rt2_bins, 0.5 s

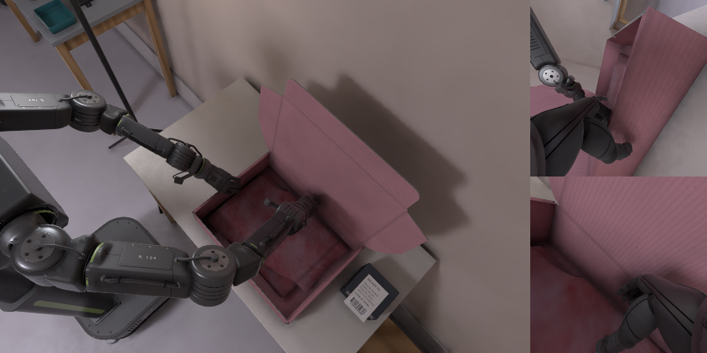R 617 -438 64, 0 0 -100, 100 1 0, 70, tips 12 -3 104, 18 81 105, 3 79 106, -11 79 102, -23 79 90. L 516 -225 64, 54 -14 -83, 3 99 -14, 17, tips 13 -23 104, 17 -51 106, 4 -53 105, -11 -54 102, -23 -54 92. Base. Camera 246 -564 1140, 32 25 -92, 71 -70 6

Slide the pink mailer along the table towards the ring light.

0 79 129 133 129 125 120 0 128 123 127 128 133 127 128 135 128 128 135 128 128 133 126 128 128 128 128 126 128 255 128 124 128 128 129 128 128 133 128 128 133 128 128 130 128 128 128 128
